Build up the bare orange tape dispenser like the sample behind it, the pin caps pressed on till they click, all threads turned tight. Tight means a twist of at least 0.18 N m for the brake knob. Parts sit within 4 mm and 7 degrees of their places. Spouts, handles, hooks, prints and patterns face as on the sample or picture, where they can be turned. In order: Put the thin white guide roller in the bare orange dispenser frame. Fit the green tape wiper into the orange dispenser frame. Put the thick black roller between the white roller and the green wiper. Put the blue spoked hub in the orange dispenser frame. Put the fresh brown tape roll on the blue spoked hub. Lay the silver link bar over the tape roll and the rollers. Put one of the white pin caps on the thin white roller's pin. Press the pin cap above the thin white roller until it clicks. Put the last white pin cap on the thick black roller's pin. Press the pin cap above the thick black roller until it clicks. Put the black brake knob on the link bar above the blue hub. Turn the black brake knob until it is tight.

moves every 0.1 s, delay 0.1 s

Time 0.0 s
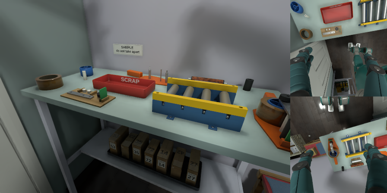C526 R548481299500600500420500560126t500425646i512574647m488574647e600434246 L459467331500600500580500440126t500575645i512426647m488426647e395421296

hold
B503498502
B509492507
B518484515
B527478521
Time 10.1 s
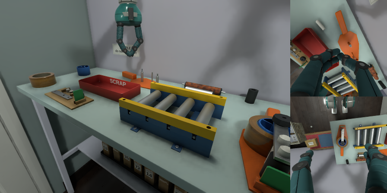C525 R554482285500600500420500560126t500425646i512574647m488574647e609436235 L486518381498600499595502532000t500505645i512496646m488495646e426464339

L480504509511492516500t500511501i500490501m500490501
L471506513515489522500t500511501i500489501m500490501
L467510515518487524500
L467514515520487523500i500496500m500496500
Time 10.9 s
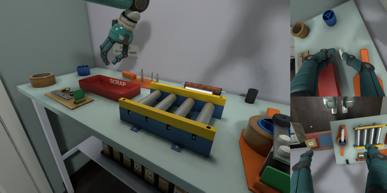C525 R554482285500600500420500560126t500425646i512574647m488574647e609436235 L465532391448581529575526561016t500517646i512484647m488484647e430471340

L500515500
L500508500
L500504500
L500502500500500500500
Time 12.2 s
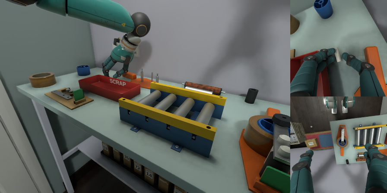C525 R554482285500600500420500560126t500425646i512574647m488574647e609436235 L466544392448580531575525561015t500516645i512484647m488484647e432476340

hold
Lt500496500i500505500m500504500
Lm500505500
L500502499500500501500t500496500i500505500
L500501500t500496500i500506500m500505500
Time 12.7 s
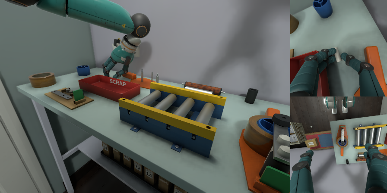C525 R554482285500600500420500560126t500425646i512574647m488574647e609436235 L466544392448580531575525562008t500513645i512488647m488487647e432476340

L500501500500500500500t500501501i500506500m500501500
Lt500499500i500502499m500502499
Lt500496498i500503498m500504498
hold
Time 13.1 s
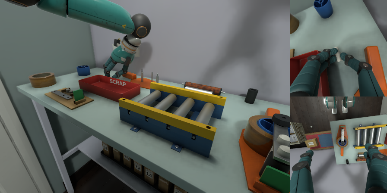C525 R554482285500600500420500560126t500425646i512574647m488574647e609436235 L466544392448580531575525562006t500512645i512489647m488488647e432476340

Lt500495498i500505498m500504499
Lt500496499
hold
hold
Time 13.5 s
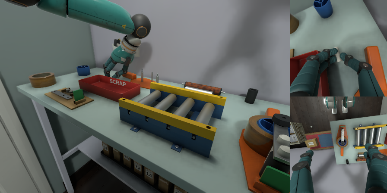C525 R554482285500600500420500560126t500425646i512574647m488574647e609436235 L466544392448579531575525562006t500512645i512490647m488489647e432476340

L500496500
L500491500
L500484501t500497499i500502500
L500478500t500498499
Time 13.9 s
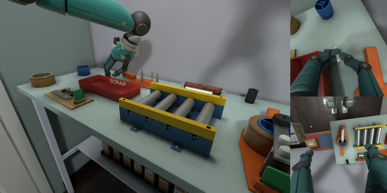C525 R553482284500600500421500561126t500425646i512574647m488574647e607436234 L466541391448580531575525561003t500511645i512494645m488488647e431475340

L499466500500499497500i500499500m500505498
L497458500501498494500
L494467501502497489500
L492484502502496485500
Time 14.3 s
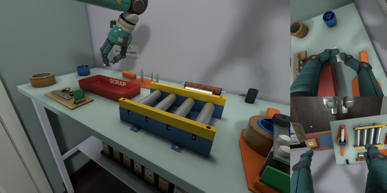C525 R553482284500600500421500561126t500425646i512574647m488574647e607436234 L464526392455584531576517563004t500511645i512493645m488488647e425467339

L492494503502495483500
L492498504502495482500
L492499504502495482500
L492500503501495482500
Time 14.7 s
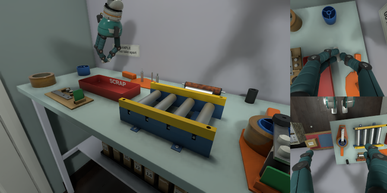C525 R554482285500600500420500560126t500425646i512574647m488574647e609436235 L462524393476592531572495570004t500511645i512493645m488488647e414460333

L492500503500495482500
L492500503500495482500
L492500503500494482500
L492500503500494482500
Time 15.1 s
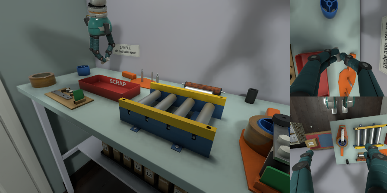C525 R554482285500600500420500560126t500425646i512574647m488574647e609436235 L459525394500596529561477576004t500511645i512493645m488488647e405453327

L492499503499495482500
L492500503498495482500
L492501503498495482500
L492500503498495483500
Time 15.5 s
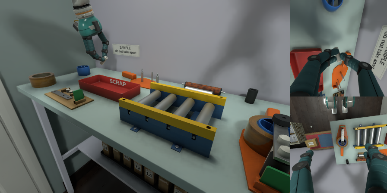C525 R554482285500600500420500560126t500425646i512574647m488574647e609436235 L456525395523593528547464581004t500511645i512493645m488488647e401447321

L492500503498495483500
L492500503497495482500
L492501502496495482500
L493500503496496482500
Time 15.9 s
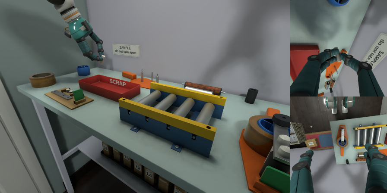C525 R554482285500600500420500560126t500425646i512574647m488574647e609436235 L452525397547584526527458586004t500511645i512493645m488488647e399444318

L493501503496496482500
L493501503495496482500
L493501503495496482500
L494503503495497482500
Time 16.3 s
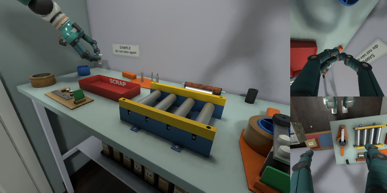C525 R554482285500600500420500560126t500425646i512574647m488574647e609436235 L449525398566571524510459591004t500511645i512493645m488488647e399446319

L494515503495497484500
L495528503496498487500
L497531501498499492500
L499525500499499497500
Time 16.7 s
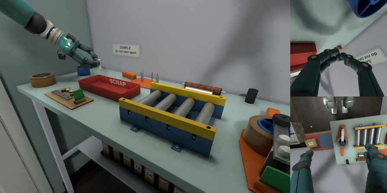C525 R554482285500600500420500560126t500425646i512574647m488574647e609436235 L447535399576561522502463593004t500511645i512493645m488488647e400457323

L500515500
L500508500
hold
L500501500
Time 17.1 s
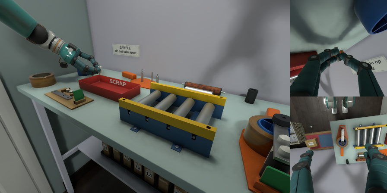C525 R554482285500600500420500560126t500425646i512574647m488574647e609436235 L447539399576561523501464593004t500511645i512493645m488488647e401460324

L500500500
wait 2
L500502500
L499504500
L499505499
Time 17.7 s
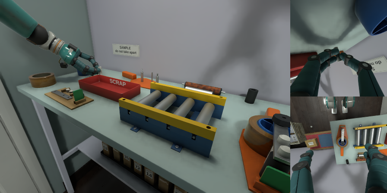C525 R554482285500600500420500560126t500425646i512574647m488574647e609436235 L447540399576561523502464593004t500511645i512493645m488488647e401461324

L499505499
L499505499
L499505500
hold
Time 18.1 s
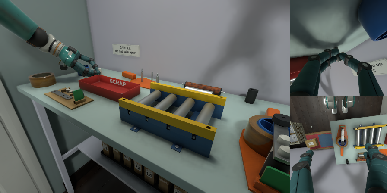C525 R554482285500600500420500560126t500425646i512574647m488574647e609436235 L447543398576561523502464593004t500511645i512493645m488488647e401462325

Lt500498499m500504498
Lt500499500m500501500
Lt500501500i500499500m500499500
Lt500502500i500497500m500498500
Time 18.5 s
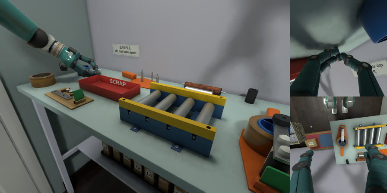C525 R554482285500600500420500560126t500425646i512574647m488574647e609436235 L446543398576561523502464593005t500512646i512493645m488487647e401462325

Lt500504500i500496500m500497500
Lt500505500i500495500m500495500
Lt500505500i500492501m500495500
Lt500504500i500493501
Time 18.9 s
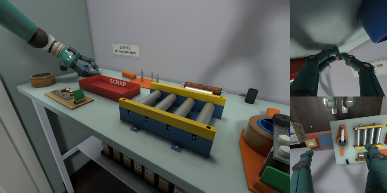C525 R554482285500600500420500560126t500425646i512574647m488574647e609436235 L446543398576561523502464593016t500518646i512486646m488483647e401462325

hold
Li500497501
hold
Li500499500
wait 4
L496497498
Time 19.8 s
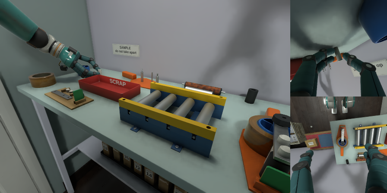C525 R554482285500600500420500560126t500425646i512574647m488574647e609436235 L446543398576561523502464593020t500519646i512482646m488482647e401462325

L492492497
L491485497
L493480498
L496480499
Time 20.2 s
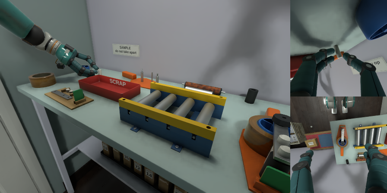C525 R554482285500600500420500560126t500425646i512574647m488574647e609436235 L443538397576561523501464593020t500519646i512482646m488482647e399457323

L498485499
L500492500
hold
hold
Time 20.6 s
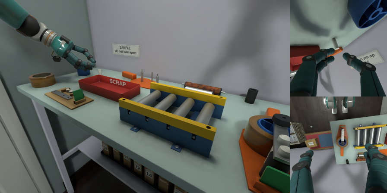C525 R554482285500600500420500560126t500425646i512574647m488574647e609436235 L442532397576561523501464593020t500519646i512482646m488482647e399454322

L500500500
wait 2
L500491500500501502500t500501500i500498500m500499500
L502482500500501504500
L505482501500503512500
